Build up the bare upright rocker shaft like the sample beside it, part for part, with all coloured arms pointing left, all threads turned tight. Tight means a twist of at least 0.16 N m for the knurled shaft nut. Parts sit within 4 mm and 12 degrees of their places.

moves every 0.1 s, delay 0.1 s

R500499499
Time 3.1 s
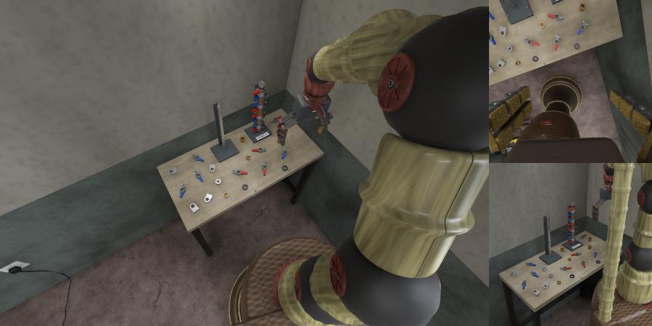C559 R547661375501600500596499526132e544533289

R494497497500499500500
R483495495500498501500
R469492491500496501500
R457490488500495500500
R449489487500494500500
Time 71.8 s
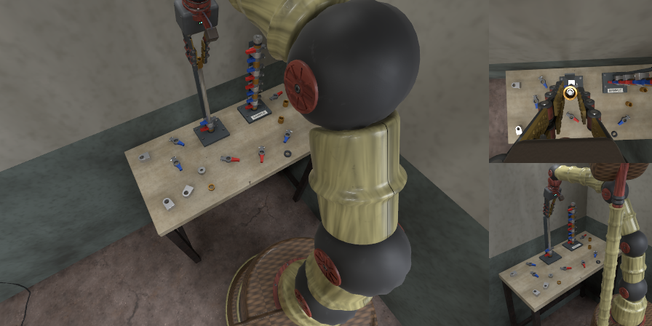C559 R465608405485596525585500553023e524535296

R502535498505500503500
R502542498507500504500
R503549498507501504500
R502551498506501503500
R502551499
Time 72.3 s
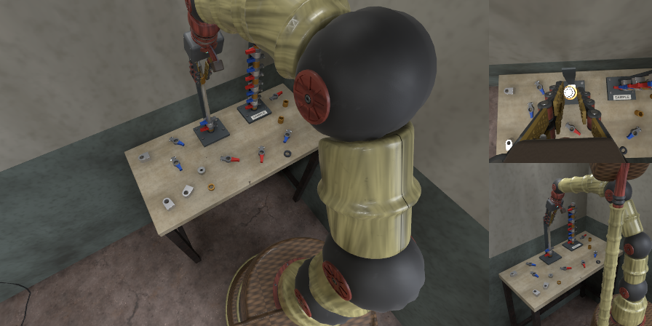C559 R465626405479592533585500553023e526535293

R502551499501500500500
R502553499
R502551499
R502547499
R501540500
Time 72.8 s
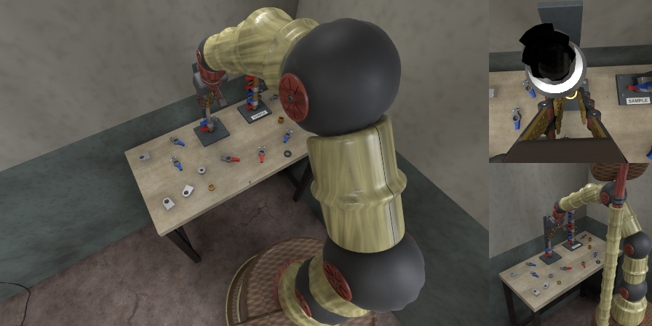C559 R465653405478591536585500553023e523540298

R501529500
R501519500500500500512
R501508500
R501503500
hold
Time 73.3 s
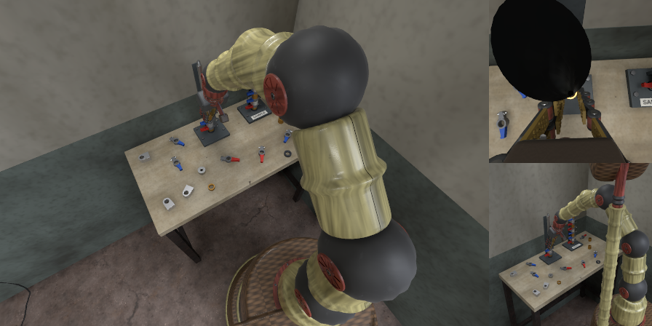C559 R465667405478591536585500553023e520545304

hold
hold
hold
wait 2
R507488490
R514478480500500500540
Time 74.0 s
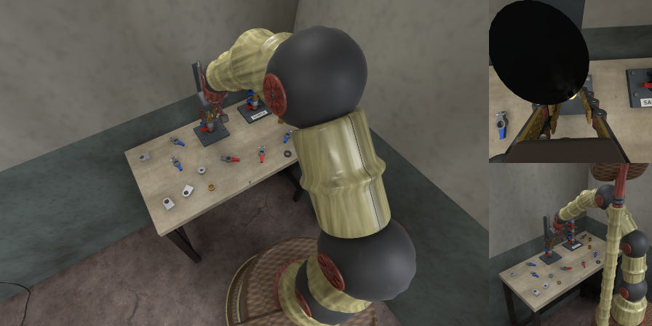C559 R465668405478591536585500553035e520545304

R524470471500498500540
R533474469498495499540
R545485474496490497540
R554497481494486496540
R562508490492483495540
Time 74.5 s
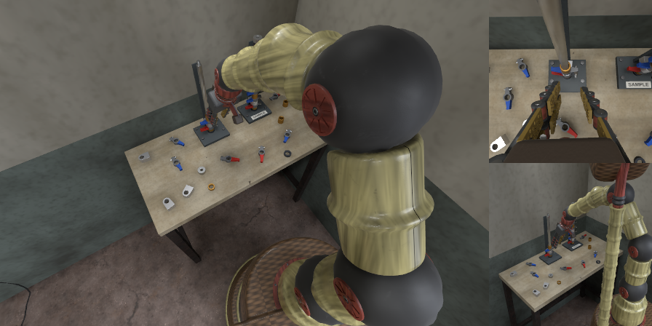C559 R478657393477591533581500559039e530537291

R567513497492482494538
R569515504493482493500
R569516507494482492500
R568517510495482492500
R567517512495482491500
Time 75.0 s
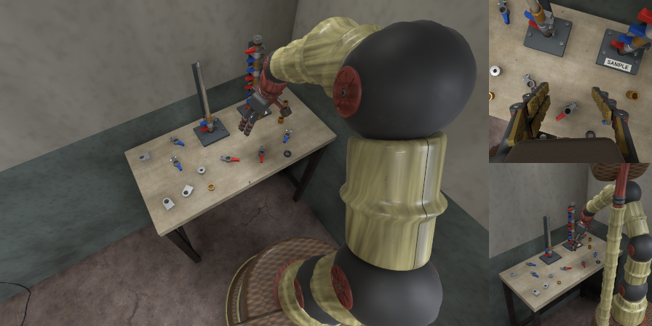C559 R509663392479596515560501580082e538539296

R566518513496483491500
R562518514497484491500
R552521511498488493500
R539522509499493495500
R522523504499497497500
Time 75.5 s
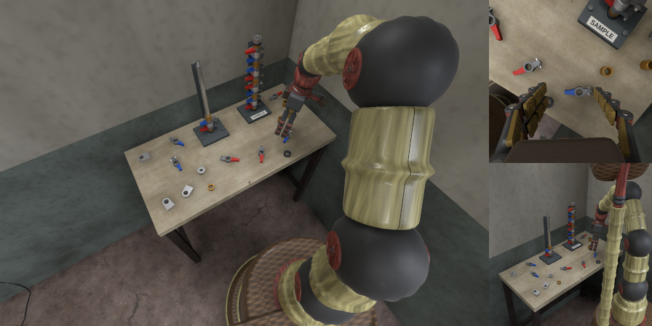C559 R539673399488599504535500594084e545545310

R509520502
R501513499
R500505499
hold
hold
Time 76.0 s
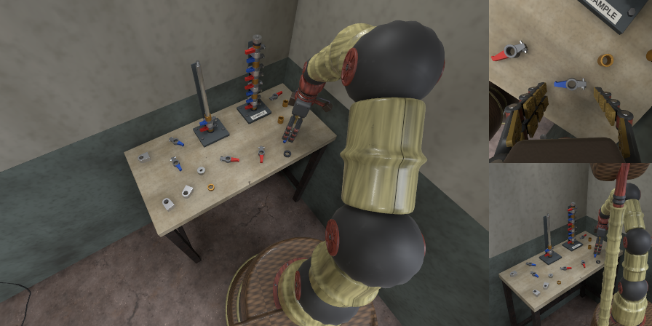C559 R544681400490599503533500594084e547549315

R500505499
R499512499
R499518499
R499518499
R500514499
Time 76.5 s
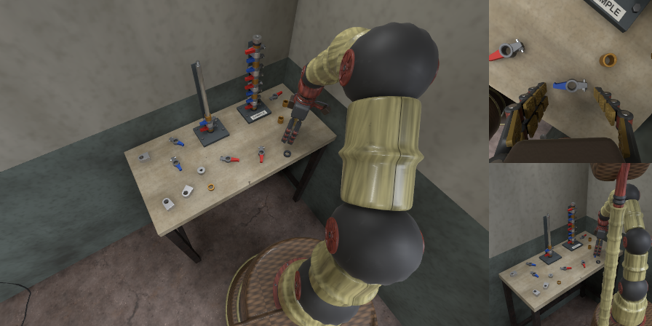C559 R544685400491600503533500594084e547551317

R500508499501500500474
R500503499
hold
R500499499
hold
